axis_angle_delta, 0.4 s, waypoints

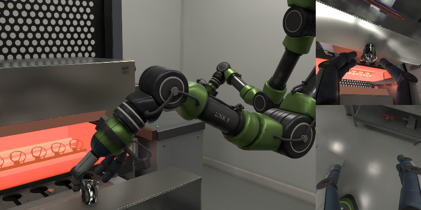R 463 -648 5, 51 -27 -82, -36 -93 8, 126, tips 0 -75 146, 12 74 147, -12 74 147. L 718 512 85, 48 -28 -83, 49 87 0, 52, tips 0 35 146, 12 -35 146, -12 -35 147. Camera 536 1137 356, 8 -98 -19, -100 -8 0

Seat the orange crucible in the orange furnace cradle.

right position: 0.0 0.0 0.0; rotation: 0.21 -0.97 -0.10 0.1
left position: 0.0 0.0 -1.1; rotation: -0.51 -0.86 0.01 2.9; gripper: 5.3; thumb: 0.0 0.1 0.0; index: 0.0 0.0 0.0; middle: 0.0 0.0 0.0
